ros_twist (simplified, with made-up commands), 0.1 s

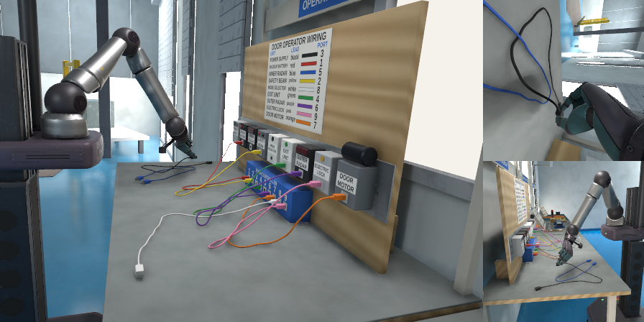R 514 363 73, 70 22 -68, -31 95 0, 3, tips 15 34 124, 16 60 125, 7 45 63, -10 43 56, -22 42 51. Base. Camera 228 -1167 392, 32 93 -21, 95 -31 6

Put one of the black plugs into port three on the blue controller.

twist: {linear: {x: -0.132, y: -0.230, z: 0.033}, angular: {x: -0.02, y: 0.02, z: -0.16}}
gripper: {position: 0.000}
thumb: {thumb_x: 0.000, thumb_y: 0.000, thumb_z: 0.000}
index: {index_x: 0.000, index_y: 0.000, index_z: 0.000}
middle: {middle_x: 0.000, middle_y: 0.000, middle_z: 0.000}
ring: {ring_x: 0.000, ring_y: 0.000, ring_z: 0.000}
little: {little_x: 0.000, little_y: 0.000, little_z: 0.000}
cmd_vel: {linear: {x: 0.000, y: 0.000}, angular: {z: 0.00}}
